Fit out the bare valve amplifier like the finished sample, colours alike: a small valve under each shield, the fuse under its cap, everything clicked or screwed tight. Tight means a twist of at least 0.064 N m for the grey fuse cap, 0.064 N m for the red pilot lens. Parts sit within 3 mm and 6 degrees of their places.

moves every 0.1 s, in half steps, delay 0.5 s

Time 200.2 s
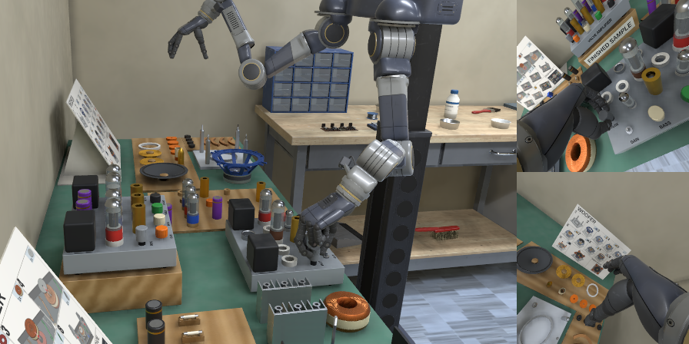C519 R440555715500600500403500475096t515488623i521606624m504606625r487607622l472604602e498566698 L536630503500600500599500513015t516469624i524440625m506439624r490457556l478458551e593596571

L501500504500442500500t500503500i499497500m500497500e533542543
L504500504499400499500t500504500i499497500m500496500
L504496504500390500500i500497500
L500496503499390501500t500502500i500497500m500498500r500501502l500501501
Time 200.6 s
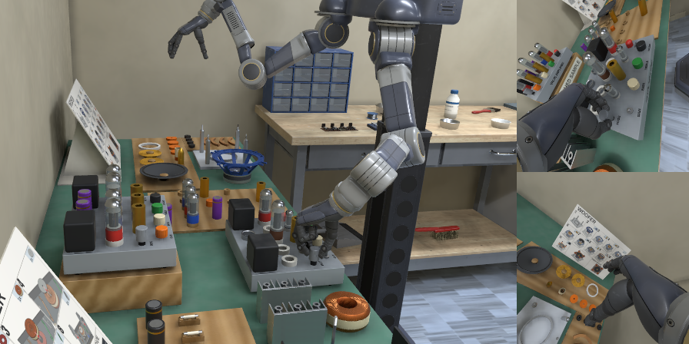C519 R440555715500600500403500475096t515488623i521606624m504606625r487607622l472604602e498566698 L536630503501600500577499436015t516469624i524439625m506439624r490457556l478458551e589582550

L499498501499392499500t499500500m500498500r500503503l501502503
L499500501500392500500t499500500i500498500r500501503l501502505
L500500503500390500500r500501506l500500504
L500498503500392500500m500499501r500501505l500500502
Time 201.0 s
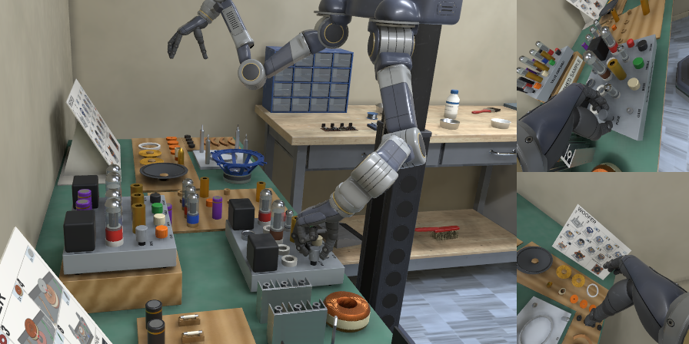C519 R440555715500600500403500475096t515488623i521606624m504606625r487607622l472604602e498566698 L536631503501600500589500455022t516473624i523435625m506435625r490457556l478458551e593586555

L501496501499396499500r500500504l500500502
L500498500499398499500r500500502e467506535
L500500500499396499500r500500502l500500502e455502516
L500502503501394499500e452498492
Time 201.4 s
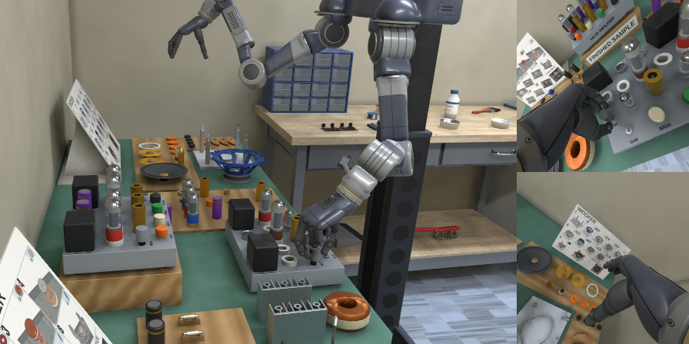C519 R440555715500600500403500475096t515488623i521606624m504606625r487607622l472604602e498566698 L536630503500600500593500537027t515474624i523432625m506433625r490459559l479460554e593598577

L499500501501392499500t500499500i500502500m500502500r500500502l501501502
L497500500500392497500t500496500i500505500m500506500r500500501
L500498500500392497500
L500498503500424497500t500496500i500505500m500506500
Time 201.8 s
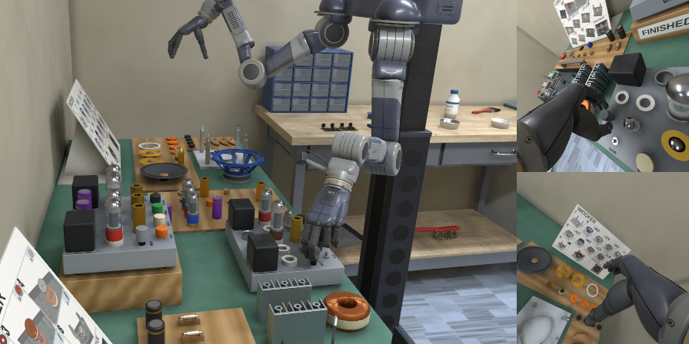C519 R440555715500600500403500475096t515488623i521606624m504606625r487607622l472604602e498566698 L537630503500600500538500593028t515474624i524432625m506432626r490459564l478460557e588602590

L497496503500468497500t500501500i500505500m500506500
L500498503i500505500m500506500
Lt500498500i500501500m500502499
Lt501490498i499504498m500504497r500500498l500499499
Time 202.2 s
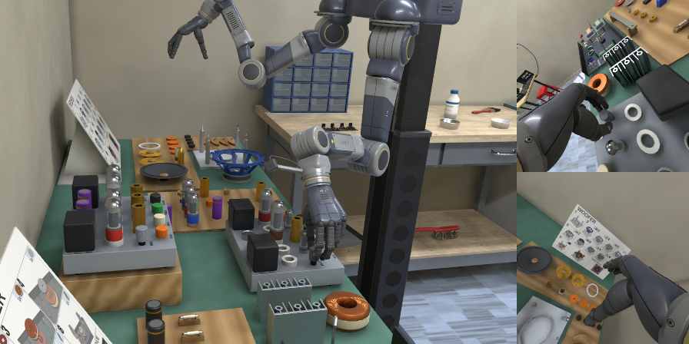C519 R440555715500600500403500475096t515488623i521606624m504606625r487607622l472604602e498566698 L537630503499600500459500591025t515473624i524434625m506434626r490460566l479461559e577600584

L499500501501534501500t502484496i499506497m499506496r500500497l500500497
L499500501501578501500t502483495i499509497m499508496l501500497
L500498503500602500500m500509496r500500497l501499497
L501498501500606500500r500500497l501499497
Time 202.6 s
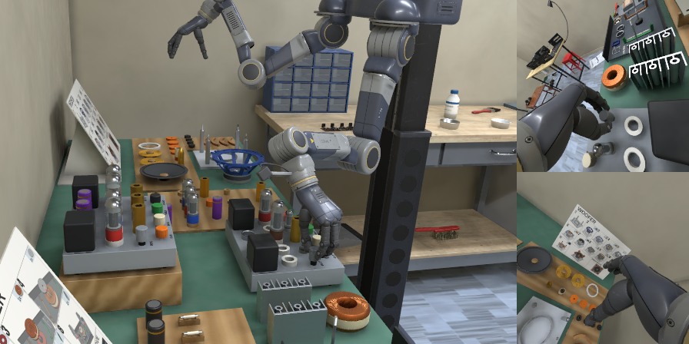C519 R440555715500600500403500475096t515488623i521606624m504606625r487607622l472604602e498566698 L536630503500600500430501571019t515473624i524438626m506440627r490460566l479461559e570597579

L501498501500604500500t501485495i498509497e545508532
L500498503499604501500r500500497l500500498e543504509
L500498503500604503500e542498486
L500498503501604501500t500485495r500499497l500500498e539492462
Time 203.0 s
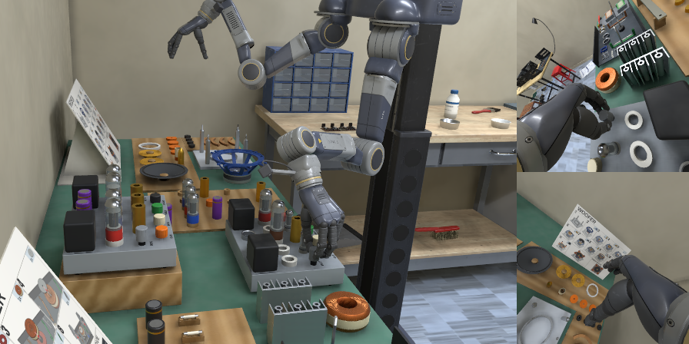C519 R440555715500600500403500475096t515488623i521606624m504606625r487607622l472604602e498566698 L536630503500600501453499588015t515470624i524439625m506440625r490460564l479461557e576599583

L500498503500606500500
L501498504500608500500
L501498504501610501500r499499498l500499499e520470412
L501498504501610501500
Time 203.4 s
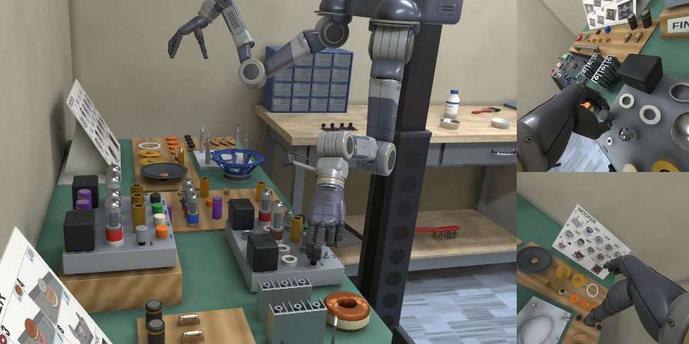C519 R440555715500600500403500475096t515488623i521606624m504606625r487607622l472604602e498566698 L536630503501600500530500595015t516469624i524439625m507440625r490460560l479460554e586602590

L501498504501610501500
L501498504501610501500
L503498503501610501500t500491498i499505499m499505499r500499500
L503498503500610500500t500499500i500501500m500501500r501500500
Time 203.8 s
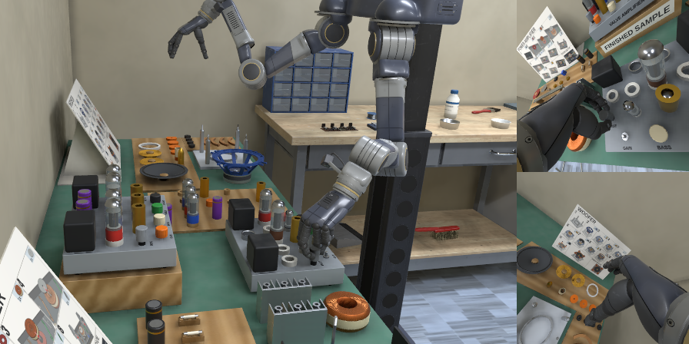C519 R440555715500600500403500475096t515488623i521606624m504606625r487607622l472604602e498566698 L536630503501600500589499545015t515469624i524439625m507440625r490459558l479460552e592599579

L503496503500568500500t500501500i500499500m500499500r500501500
L503498503500480500500t500503500i500498500m501498500r500501500
L503500503500414500500t500504499i500497499m500496499e542560564
L504498504500394500500t500504500i500496500
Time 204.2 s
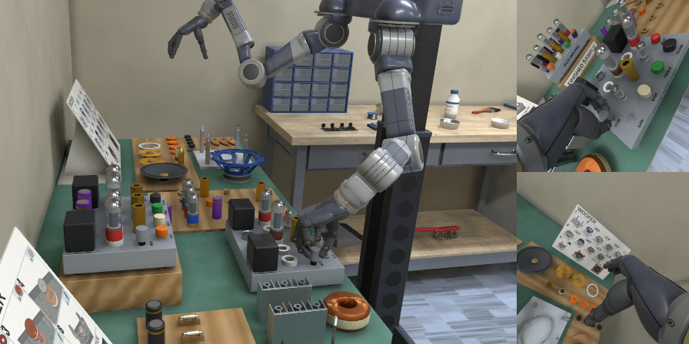C519 R440555715500600500403500475096t515488623i521606624m504606625r487607622l472604602e498566698 L536630503500600500593500463015t515469624i524440625m507440625r490458556l478459551e593588557

L501496504500392500500t500502500i500497500m500497499
L499498501500390500500t500499500
L499500501500390500500t500499500
L500498503499390499500i500499500m500498500r500501502l500501502
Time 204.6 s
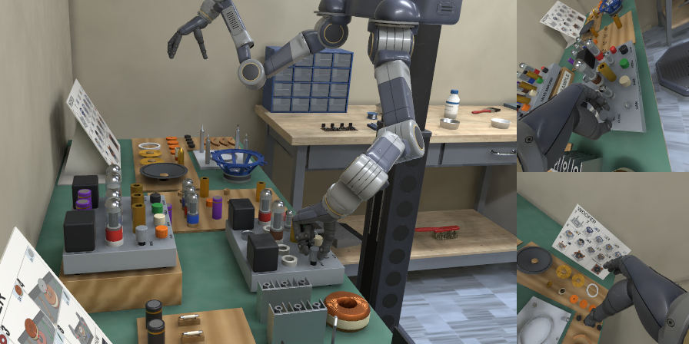C519 R440556715500600500403500475096t515488623i521606624m504606625r487607622l472604602e498566698 L536630503500600500572500431019t515471624i524437626m507438626r490459557l478459551e589580548

L501498501499392499500i500498500r500500504l500501503
L501498501500396500500t500501501r500501503
L500498500500396500500i499499500r500500506l501501505e472510544
L500500500499396499500e462504526
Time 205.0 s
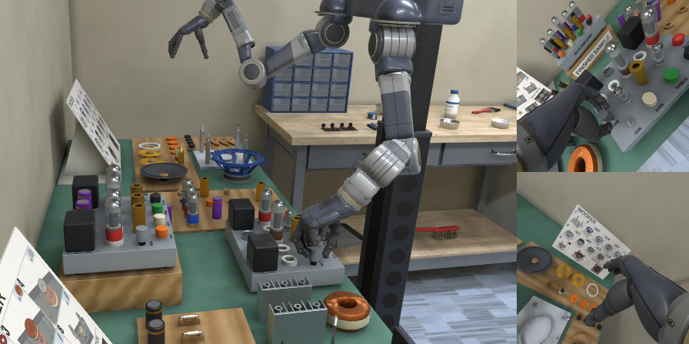C519 R440555715500600500403500475096t515488623i521606624m504606625r487607622l472604602e498566698 L537630503500600500600500506026t515474624i524434625m507434625r490459557l478459551e594595569

L499502501500396497500r500500504l500500504e456500505
L499500501500394497500r500500502l500500502
L499500501499394499500t500493500i500505500m500504501r500500502
L500498500499396499500r500500501
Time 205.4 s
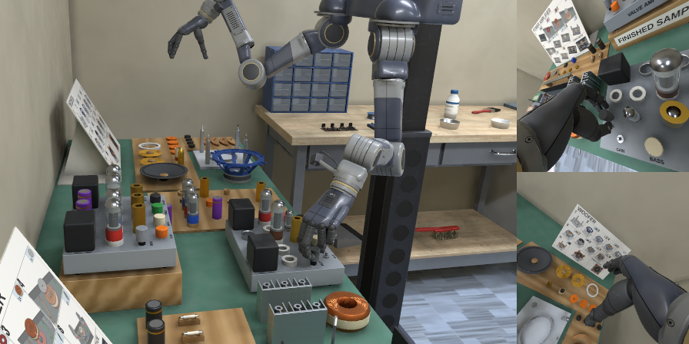C519 R440555715500600500403500475096t515488623i521606624m504606625r487607622l472604602e498566698 L537630503500600501563500577027t515474624i524432625m507432625r490459560l478460554e591601587

L499498501501412499500t500494500i500505500m500505500
L499498501501452499500t501499500i500505500m500506500
Lt501499499i500505500m500506500
L501498501501498499500i500501500m500506500
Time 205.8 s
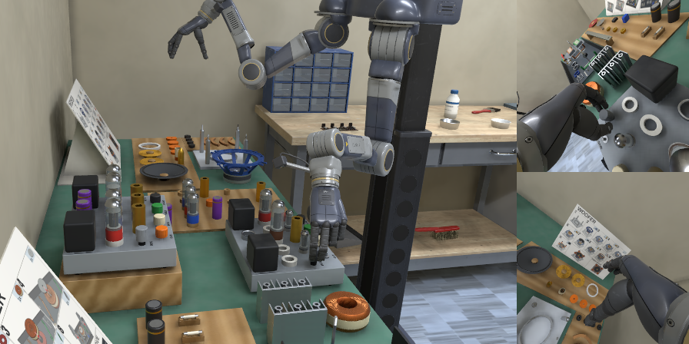C519 R440556715500600500403500475096t515488623i521606624m504606625r487607622l472604602e498566698 L537630503500600501489499599028t515475625i523432625m507432625r490460565l478461559e582601588

Lt502491498i500502499m499502499
Lt502484496i499505498m499504497r500500498l500500498
Lt502479494i499508497m499506496r500500497l501500497
L501498501500502500500t502480494i498509497m500508496r500500497
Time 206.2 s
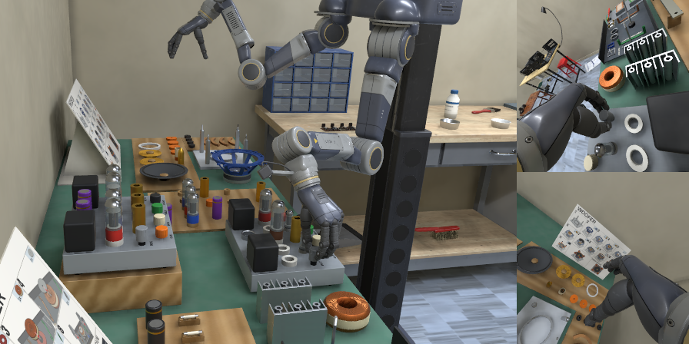C519 R440555715500600500403500475096t515488623i521606624m504606625r487607622l472604602e498566698 L536630503499600499434500575018t514471625i524437626m507437625r490460566l479461559e572598580

L501498501500534500500r500500497l501499497
L503498500501576501500r500500497
L501498501501600501500r500500497l500500498
L501498501499604501500r500500497l500500498
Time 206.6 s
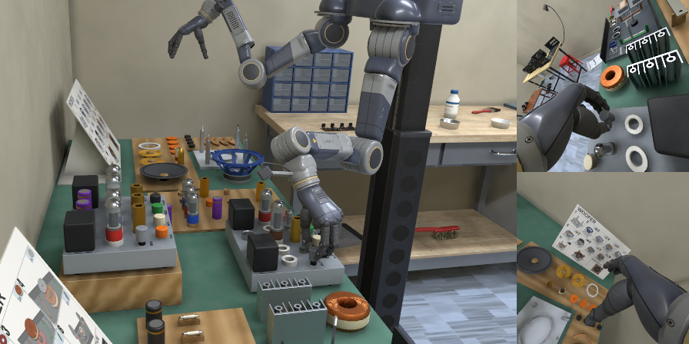C519 R440555715500600500403500475096t515488623i521606624m504606625r487607622l472604602e498566698 L536630503500600500433500575016t514470625i524439625m506439626r490460566l478461559e572598579

L501498501499602501500e540508532
L500498503499602501500i499510497r500499497l500499498e538502506
L499498501499604501500e538498482
L500498503500604500500
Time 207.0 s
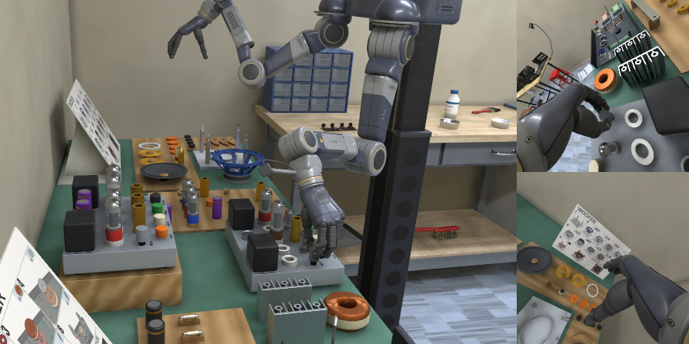C519 R440555715500600500403500475096t515488623i521606624m504606625r487607622l472604602e498566698 L536630503500600501457499590015t514469625i523439625m507439625r490460561l479460555e577600584

L501498501500604500500t502482494i498509497r499499499l500499499e521486446
L500498503501606501500
L501498504501608501500
L501498504500608503500r500498499
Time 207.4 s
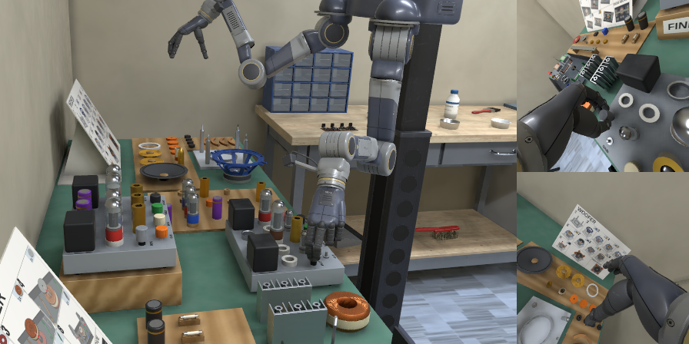C519 R440555715500600500403500475096t515488623i521606624m504606625r487607622l472604602e498566698 L536630503500600500533499594015t514468625i524438625m507439625r490460558l479460553e586602590

L501498504500608503500
L501498504500608500500
L501498504500608500500t501490497i499505498m499505498
L501498504500608500500t500499500i500501500m500501500r500501500
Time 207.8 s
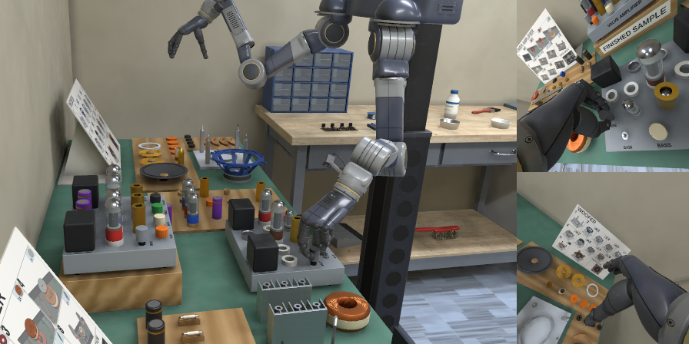C519 R440555715500600500403500475096t515488623i521606624m504606625r487607622l472604602e498566698 L536630503501600500590499543015t514468624i524439625m507439625r490458557l478459551e592599579

L503498503500566500500t500501500i500498500m500498500
L503498503500478500500t500502500i500497500m501497500e514512512
L503500503500414500500t500503500i500496500m500496500
L504498504499392501500t501505500i500494500m500494500r500501502l500501501
